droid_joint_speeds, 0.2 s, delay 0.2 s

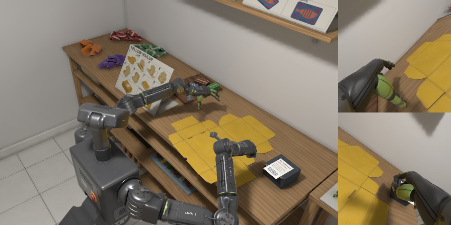R joints 75 50 -55 106 40 -81 52, 597 -260 953, 34 -5 -94, 93 -12 34, 0, tips 33 78 94, 28 107 124, 5 40 64, -10 37 59, -22 38 55. L joints 85 26 -64 58 66 -48 8, 746 149 952, 36 -14 -92, -85 35 -39, 96, tips 15 12 123, 24 -105 124, 6 -106 125, -10 -40 66, -21 -39 60. Torso joints 266. Base. Camera -329 -873 2022, 49 62 -61, 79 -62 0

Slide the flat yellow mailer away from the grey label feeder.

[0.01, -0.02, -0.01, 0.01, -0.01, -0.03, 0.01, 1.00, 0.000, 0.000, 0.000, 0.000, 0.000, 0.000, 0.000, 0.000, 0.000, 0.000, 0.000, 0.000, 0.000, 0.000, 0.000, -0.01, 0.02, 0.01, 0.01, 0.01, 0.00, -0.01, 0.00, 0.000, 0.000, 0.000, 0.000, 0.000, 0.000, 0.000, 0.000, 0.000, 0.000, 0.000, 0.000, 0.000, 0.000, 0.000, 0.000, 0.001, -0.004, 0.00]
